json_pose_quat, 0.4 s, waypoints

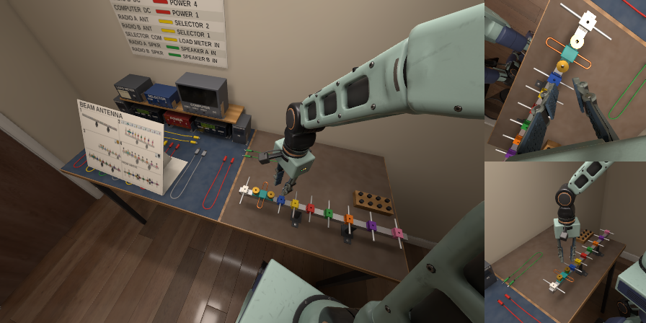R 316 236 155, 0 1 -100, 49 87 1, 32. Head 33 52. Camera -17 176 675, 52 34 -78, 55 -84 0
{"arm": {"position": [0.316, 0.236, 0.155], "rotation": [0.001, 0.252, 0.968, 0.004], "gripper": 0.032}, "head": [0.580, 0.899]}

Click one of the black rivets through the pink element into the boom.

{"arm": {"position": [0.391, 0.105, 0.151], "rotation": [0.002, 0.118, 0.993, -0.002], "gripper": 0.019}, "head": [0.577, 0.899]}
